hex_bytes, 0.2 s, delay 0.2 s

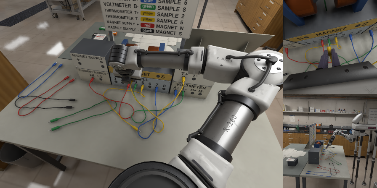R -44 446 487, 11 86 49, 98 -1 -20, 12. Base. Head 12 49. Camera 599, 0 75 66, 100 0 0

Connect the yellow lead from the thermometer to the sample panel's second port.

7256999967ED7FC804FEF800800800800800
